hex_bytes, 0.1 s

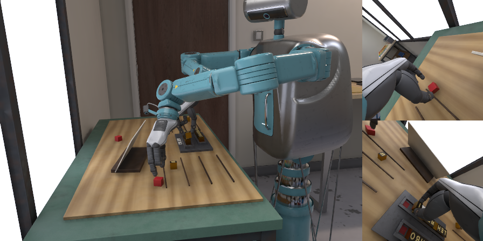R 10 325 1140, 15 99 4, -98 15 -9, 9, tips 15 29 124, 16 61 126, 6 44 63. L -78 336 821, 0 100 1, 27 -1 96, 27, tips 15 -18 124, 15 -76 126, 7 -44 74. Base. Camera 401, -1 24 97, 100 4 0

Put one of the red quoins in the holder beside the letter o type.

81080480680481C814FFF8008008008008008008008008007FE7ED7FD800800800B7B800800800800800800800800800800800800
